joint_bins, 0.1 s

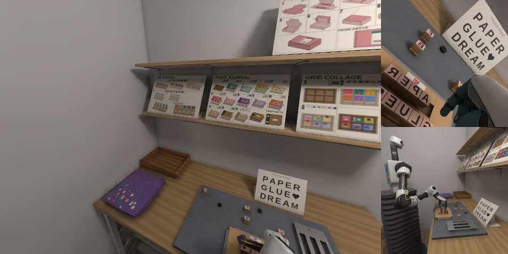R joints -29 33 130 -9 -87 58, 268 -411 99, -13 -16 -98, 74 -67 1, 14, tips 15 26 124, 15 67 125, 6 43 73, -10 40 65, -21 39 59. Torso joints 456. Base. Camera 78 -30 757, 90 -24 -37, -26 -96 0

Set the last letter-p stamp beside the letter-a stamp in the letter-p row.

128 128 128 128 128 128 36 128 128 128 128 128 128 128 129 129 128 128 128 128 128 128 128 128 128 128
